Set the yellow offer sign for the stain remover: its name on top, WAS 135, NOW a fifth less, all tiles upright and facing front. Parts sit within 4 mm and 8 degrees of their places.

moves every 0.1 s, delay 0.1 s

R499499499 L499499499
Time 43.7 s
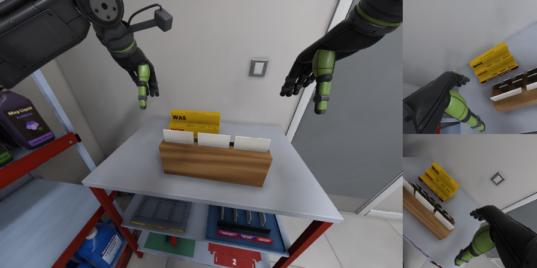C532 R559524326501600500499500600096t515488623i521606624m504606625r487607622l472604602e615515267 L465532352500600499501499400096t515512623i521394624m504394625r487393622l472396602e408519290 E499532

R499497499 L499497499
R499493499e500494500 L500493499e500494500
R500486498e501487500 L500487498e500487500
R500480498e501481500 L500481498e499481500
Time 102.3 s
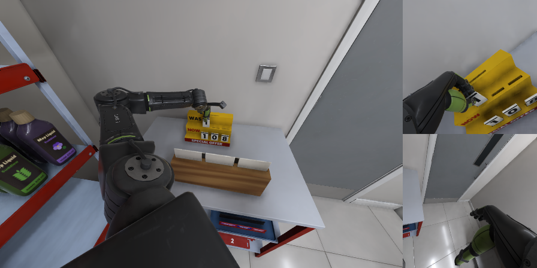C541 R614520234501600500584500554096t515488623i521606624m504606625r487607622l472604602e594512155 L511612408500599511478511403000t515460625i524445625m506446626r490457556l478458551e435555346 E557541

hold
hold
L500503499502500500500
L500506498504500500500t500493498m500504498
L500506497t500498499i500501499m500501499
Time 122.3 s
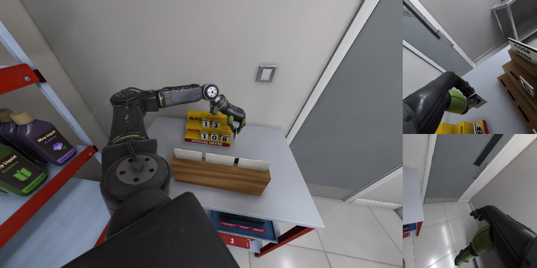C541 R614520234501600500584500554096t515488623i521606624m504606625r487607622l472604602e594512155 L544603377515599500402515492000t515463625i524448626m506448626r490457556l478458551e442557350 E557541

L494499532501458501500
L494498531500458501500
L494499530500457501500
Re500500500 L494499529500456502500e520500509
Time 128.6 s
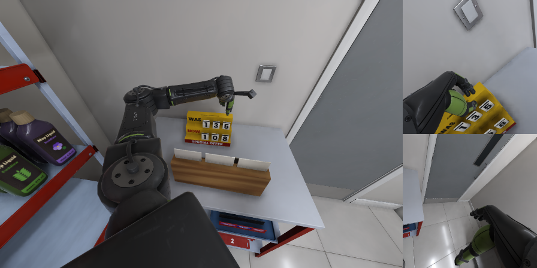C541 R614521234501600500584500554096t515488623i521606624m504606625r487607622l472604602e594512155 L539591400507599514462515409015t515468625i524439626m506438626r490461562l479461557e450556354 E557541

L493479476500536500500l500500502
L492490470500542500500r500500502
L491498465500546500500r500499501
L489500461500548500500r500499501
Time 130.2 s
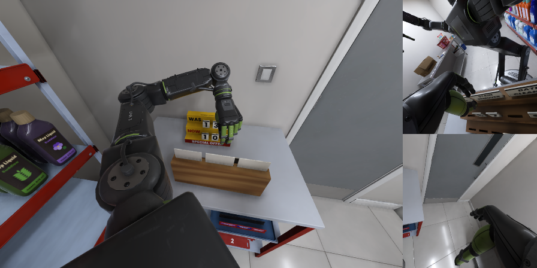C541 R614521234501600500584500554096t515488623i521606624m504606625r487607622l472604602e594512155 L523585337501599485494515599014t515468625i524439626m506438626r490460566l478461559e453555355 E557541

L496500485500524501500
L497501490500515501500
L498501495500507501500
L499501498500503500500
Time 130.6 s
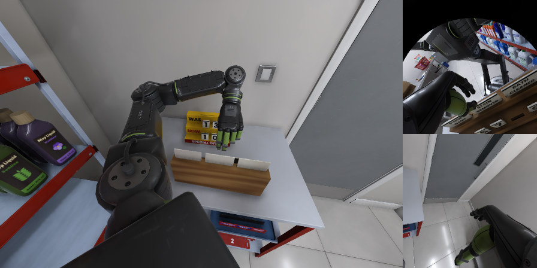C541 R614521234501600500584500554096t515488623i521606624m504606625r487607622l472604602e594512155 L521586333496599485519515597014t515468625i524439626m506438626r490460566l478461559e459555357 E557541

L500501499
hold
hold
hold
hold
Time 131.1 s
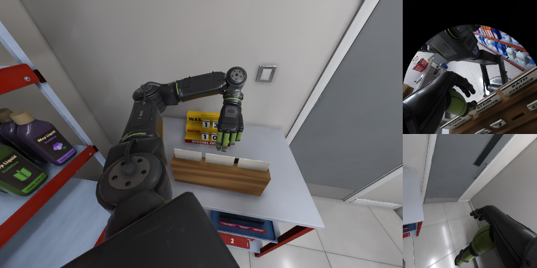C541 R614521234501600500584500554096t515488623i521606624m504606625r487607622l472604602e594512155 L522586333496599485520515597014t515468625i524439626m506438626r490460566l478461559e460555357 E557541

hold
Le500495499
Re500499500 Le498489499
Le499488499
L499500498e500489499
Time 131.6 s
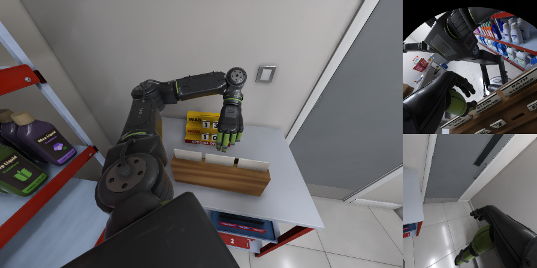C541 R614521234500600500584500554096t515488623i521606624m504606625r487607622l472604602e594512155 L521586333496599485520515597014t515468625i524439626m506438626r490460566l478461559e459552356 E557541

Le500488499
Le498486498
L500499499499500500500e499485498
Le499486498
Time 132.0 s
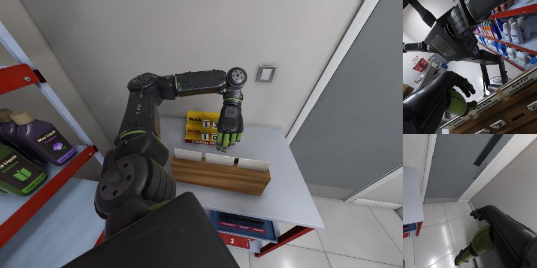C541 R614520234500600500584500554096t515488623i521606624m504606625r487607622l472604602e594512155 L521586333496599485520516597014t515468625i524439626m506438626r490460566l478461559e458546356 E557541

Le500486498
L500499498e501487498
Le502487498
Le501484497
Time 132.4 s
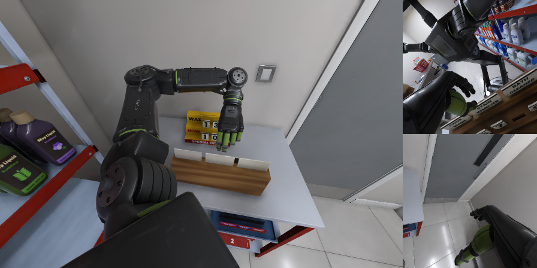C541 R614520234501600500584500554096t515488623i521606624m504606625r487607622l472604602e594512155 L522586333496599485520516597014t515468625i524439626m506438626r490460566l478461559e459542355 E557541

Le502482496
Le502480495
Le503483496
hold
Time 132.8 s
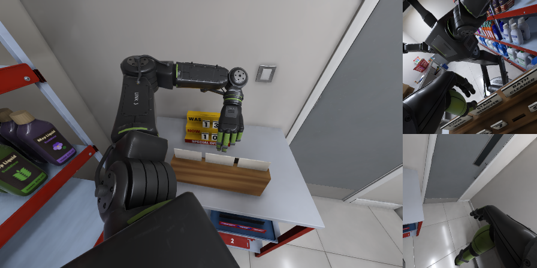C541 R614521234501600500584500554096t515488623i521606624m504606625r487607622l472604602e594512155 L521586333496599485520516597014t515468625i524439626m506438626r490460566l478461559e459533353 E557541

hold
hold
hold
L499502498
L499506498
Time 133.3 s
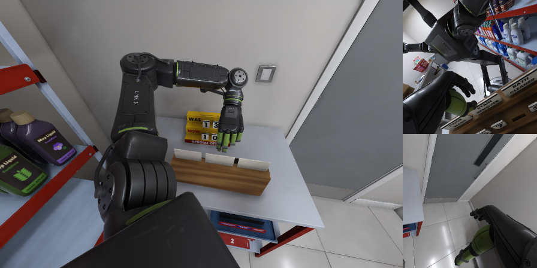C541 R614521234501600500584500554096t515488623i521606624m504606625r487607622l472604602e594512155 L521586333496599485520516597014t515468625i524439626m506438626r490460566l478461559e460532353 E557541

L499513498e499511503
L499519498e498516504
L498521499e498517504
L498520499e499514503
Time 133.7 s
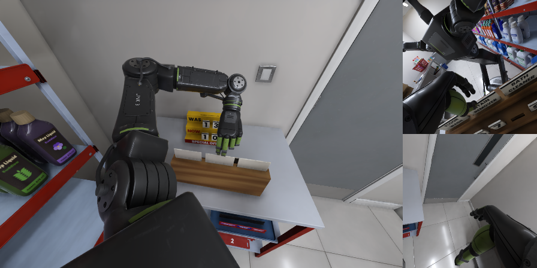C541 R614521234500600500584500554096t515488623i521606624m504606625r487607622l472604602e594512155 L521593333496599485520516597014t515468625i524439626m506438626r490460566l478461559e459538354 E557541

L499517499e499509502
L500512499501499499500t500494500i500506500m500505500e501509502
L500506499e499506501
L499503499500500500500t500494500i500507500m500506500e501505501
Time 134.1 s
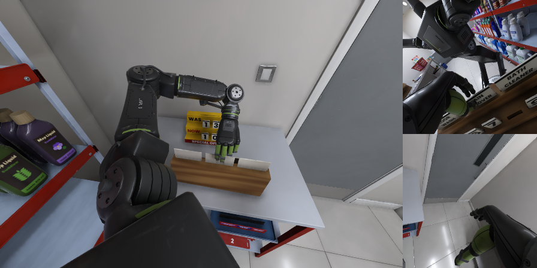C541 R614520234501600500584500554096t515488623i521606624m504606625r487607622l472604602e594512155 L521600333496599485519515597012t515467625i524440626m506439626r490460566l478461559e459541355 E557541

Lt500494500i500507500m500506500
Lt500494500m500506500
Lt500496499m500502499
Lt501491496i498505497m500502497r500500498l501500499
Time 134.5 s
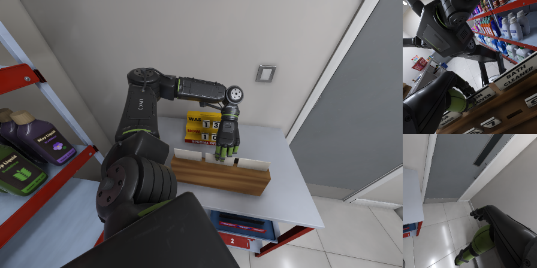C541 R614520234501600500584500554096t515488623i521606624m504606625r487607622l472604602e594512155 L521601333496599485520515597001t515462626i525446627m506446627r490460566l478461559e459542355 E557541

L499499499t501489495i498506497m500503497r500500497l501500497
L499494499
L499486499r500500497l501500497
L499477498500499500500t501491497r500500497e497504500
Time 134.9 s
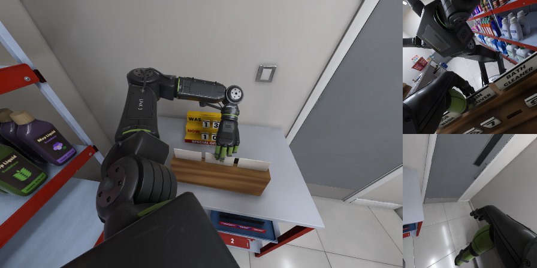C541 R614521234500600500584500554096t515488623i521606624m504606625r487607622l472604602e594512155 L521600333496599485519515597000t515461624i524446626m506446625r490460563l479461557e459542355 E557541

L499471499501497500500r500500497l500500498e495507500
L499473502501491500500r500500497l500500498
L499479505500485500500
L498487511500476500500r500499497l500499498
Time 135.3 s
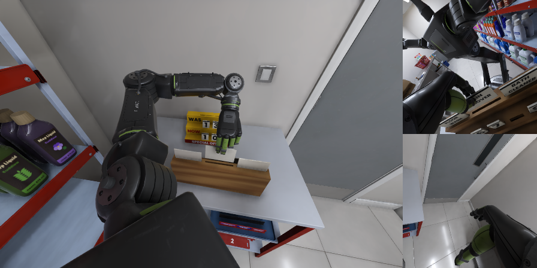C541 R614521234501600500584500554096t515488623i521606624m504606625r487607622l472604602e594512155 L521589334498599486510515598000t515461624i524447626m506446625r491460559l479461554e454545354 E557541

L497494517500467500500
L496499526500460500500
L496500533501455500500r499499499l500499499
L496499541501452500500
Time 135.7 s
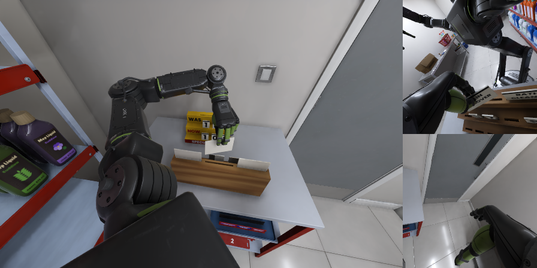C541 R614521234500600500584500554096t515488623i521606624m504606625r487607622l472604602e594512155 L520587343505599487460514590000t515461624i524447626m506446625r491459557l479460552e439554349 E557541

L496499546501452501500e474523483
L496499549500452501500r500499499l500499499e479522485
L497499550500452501500e483518487
L496498552501451501500e488512490
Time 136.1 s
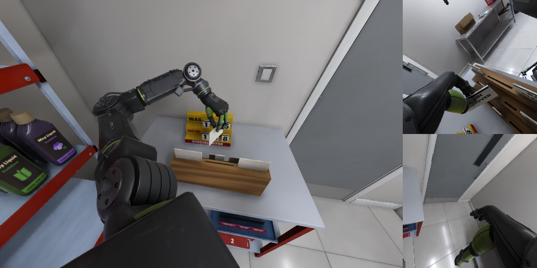C541 R614520234500600500584500554096t515488623i521606624m504606625r487607622l472604602e594512155 L519586361511599492414513549000t515461624i524447626m506446625r490458557l478459551e432561344 E557541

L496499552501452501500e492507493
L497499552501452501500e498503498
L497499551501451502500
L498498550500451502500
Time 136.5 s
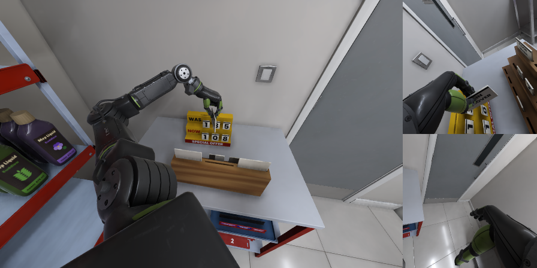C541 R614520234501600500584500554096t515488623i521606624m504606625r487607622l472604602e594512155 L517587388511599502405511469000t515461624i524447626m506446625r490458556l478458551e429564342 E557541

L498498548500452501500
L499498543501454501500
L499499537501457502500
L500499528500463502500
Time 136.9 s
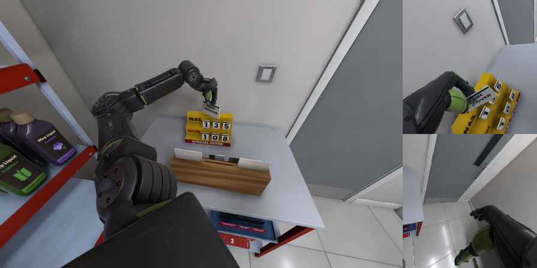C542 R614520234501600500584500554096t515488623i521606624m504606625r487607622l472604602e594512155 L516586409507599508447510416000t515461624i524447626m506446625r490458556l478458551e436556347 E557541

L500500520500471501500
L500504513501480501500
L500507506501488501500t502491497r500499500
L500507502
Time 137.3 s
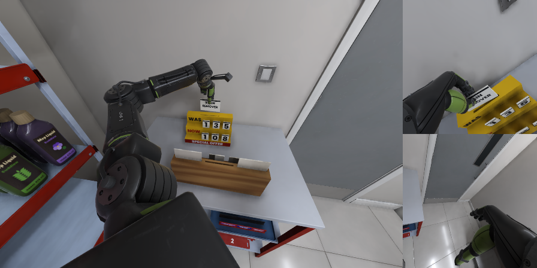C542 R614520234501600500584500554096t515488623i521606624m504606625r487607622l472604602e594512155 L516588417503600509481510402000t515461624i524447626m506446625r490458556l478458551e442553350 E557541

L500507499500498501500
L500504498
L500501498
hold
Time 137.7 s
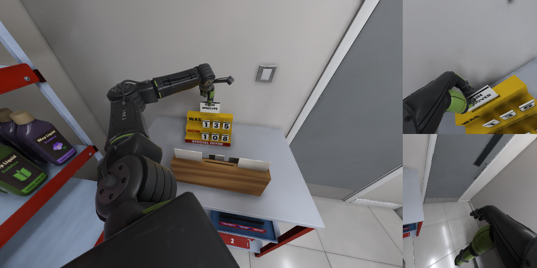C542 R614520234501600500584500554096t515488623i521606624m504606625r487607622l472604602e594512155 L516591418501600510487510401000t515461624i524447626m506446625r490457556l478458551e444552351 E557541

hold
hold
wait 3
L500500499
L500503500501499500500
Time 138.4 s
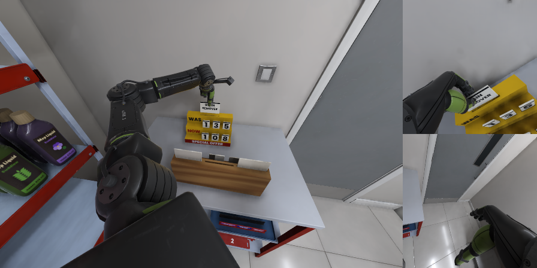C542 R614520234501600500584500554096t515488623i521606624m504606625r487607622l472604602e594512155 L516591418501600510486510401000t515461624i524447626m506446625r490457556l478458551e444552351 E557541

L500505501501498500500
L501506500500498500500
L500506499
L500506499
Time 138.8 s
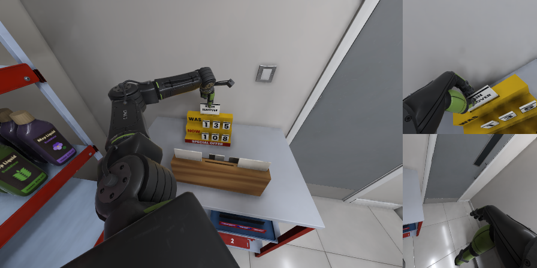C542 R614520234501600500584500554096t515488623i521606624m504606625r487607622l472604602e594512155 L516595418501599510489510401000t515461624i524447626m506446625r490457556l478458551e444552351 E557541

L499505499
L499503499
L499503498
L500503498
